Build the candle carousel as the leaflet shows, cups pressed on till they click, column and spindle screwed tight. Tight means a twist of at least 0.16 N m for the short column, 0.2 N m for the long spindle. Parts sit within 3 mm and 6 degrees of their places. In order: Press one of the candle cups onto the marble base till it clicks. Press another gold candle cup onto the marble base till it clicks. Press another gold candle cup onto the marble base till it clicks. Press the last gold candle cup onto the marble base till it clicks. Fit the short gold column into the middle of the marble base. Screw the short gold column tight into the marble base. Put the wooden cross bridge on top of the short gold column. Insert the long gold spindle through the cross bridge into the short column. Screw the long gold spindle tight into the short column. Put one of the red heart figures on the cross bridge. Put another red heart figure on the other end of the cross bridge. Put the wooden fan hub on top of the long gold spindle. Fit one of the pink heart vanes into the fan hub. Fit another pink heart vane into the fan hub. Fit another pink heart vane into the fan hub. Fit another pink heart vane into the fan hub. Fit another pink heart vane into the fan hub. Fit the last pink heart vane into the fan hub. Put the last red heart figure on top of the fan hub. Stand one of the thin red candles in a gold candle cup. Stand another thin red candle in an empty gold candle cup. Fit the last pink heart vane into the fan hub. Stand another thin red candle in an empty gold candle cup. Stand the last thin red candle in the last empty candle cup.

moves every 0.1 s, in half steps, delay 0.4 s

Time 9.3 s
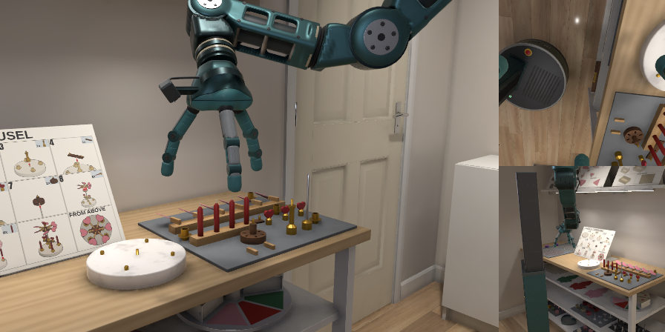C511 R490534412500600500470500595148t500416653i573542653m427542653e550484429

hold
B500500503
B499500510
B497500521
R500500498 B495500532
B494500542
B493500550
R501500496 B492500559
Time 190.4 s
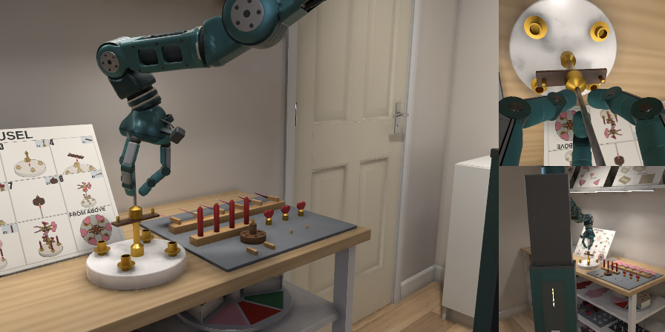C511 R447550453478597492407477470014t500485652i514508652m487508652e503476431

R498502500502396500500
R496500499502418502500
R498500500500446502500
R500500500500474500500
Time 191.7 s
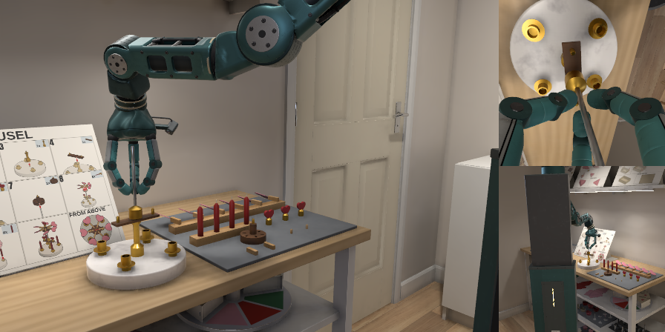C511 R446550453505597478521478405013t500486652i513508652m487507652e509483428

Rt500509495i487493492m513493492
R500500500t500520487i474485479m526485479
Rt500529478i464479464m536479464
Ri465480465
R500498500500510500500t500526480i466480466
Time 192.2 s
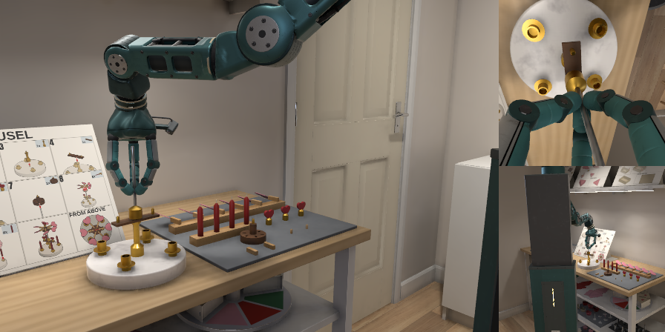C511 R446550453505597478521478405003t500490653i509505653m491505653e509483428

R500498498500532500500t500525481
R502496498500560500500t500525482
R502496498500588500500
R502498498500608500500
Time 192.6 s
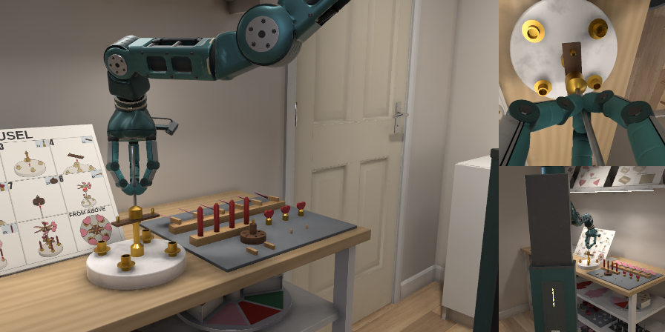C511 R446551454505597478521478405000t500493650i507504652m492504652e509483428

R503498496500614500500
R503496496500616500500
R503496496500616500500
R501496496498616500500
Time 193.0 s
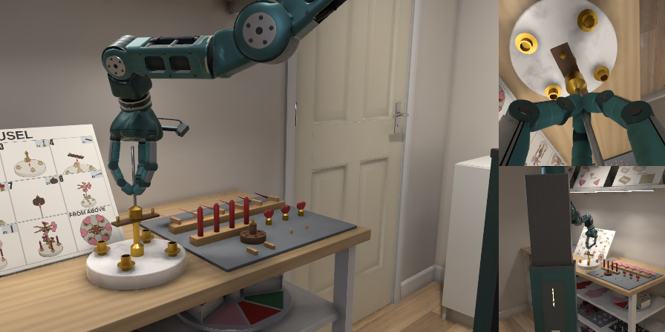C511 R446551454496597478482477404000t500494650i507504651m492504652e508482428

R501496496498616500500
R499496496498616500500
R499496496498614500500
R499496496498614500500
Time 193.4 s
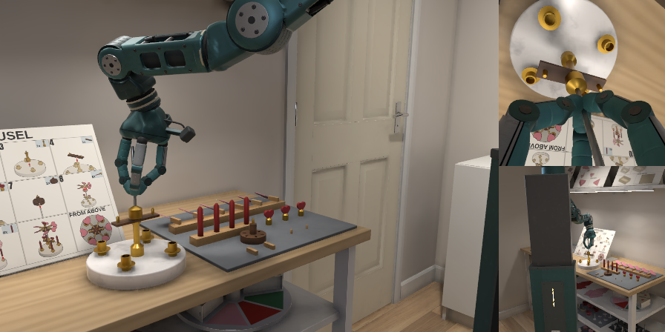C511 R447551453480597489417477449000t500494650i507504651m492504652e505478429

R496496497498616500500
R496496497498616500500
R496496497500616500500
R496498499500616500500i465482466m536480464
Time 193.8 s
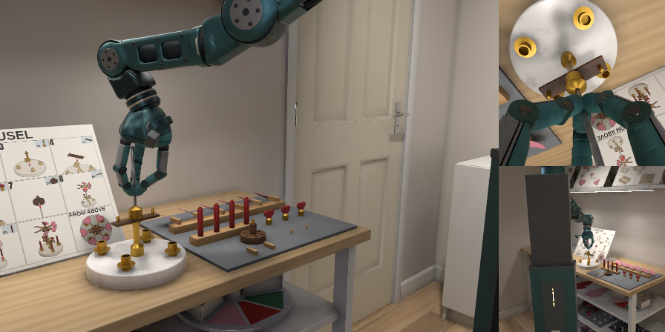C511 R447551453477597505404477518000t500494650i507504651m492504652e503475431

R496498499500616502500t500524483i465482466
R496496501500616502500i465482466
R498496502500614502500i465482466
R498498502500614500500i465482466
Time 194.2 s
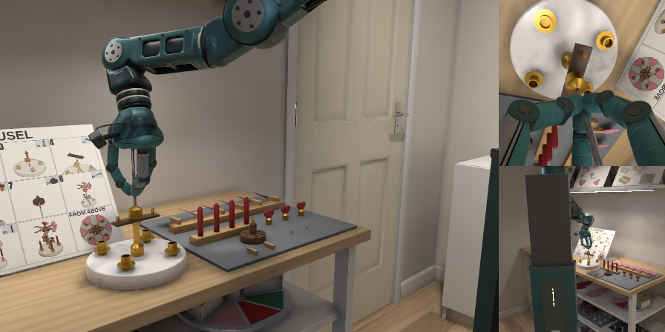C511 R446551452491597521458477588000t500494650i507504651m492504652e504476432

R498498502500614500500i465482466
R500496502500614500500i465482466m536480464
R500496502500616502500i465482466m536480464
R500498502500606502500i465482466m536480464
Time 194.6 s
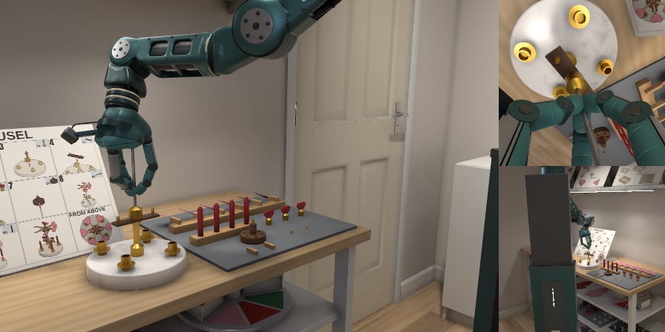C511 R446551453509597521538477590000t500493650i507504651m492504652e508481432

R500496502502582500500i465482466m536480464
R500496500502554500500i465482466m536480464
R500496500502526500500i465482466m536480464
Ri465482466m536480464
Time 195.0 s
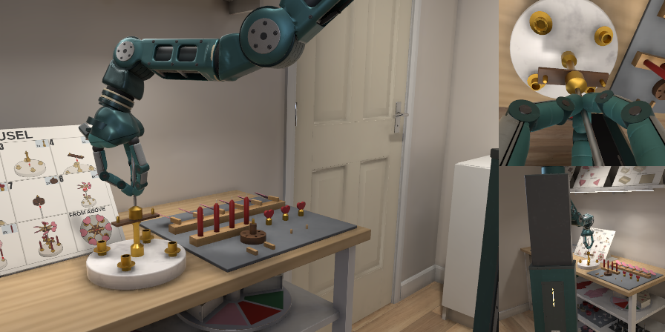C511 R446551453522597507592477532000t500494650i507504651m492504652e511484430

R500496498500500500500i465482466m536480464
Ri465482466m536480464
Rt500514492i478489484m523487483
Rt500501499i497499499m503499499
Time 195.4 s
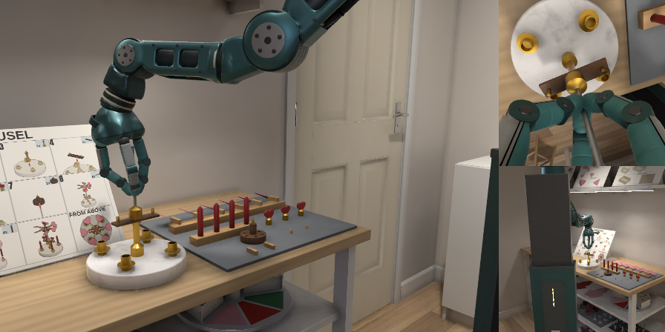C511 R446551453522598498597478491000t500494650i507504651m492504652e512486429

Rt500499500i501500500m499500500
Rt500499500i501500500m499501500
Rt500499499i501500499m499501499
Rt500498499i501500499m498501499
Rt500498499i501501498
Rt500499500
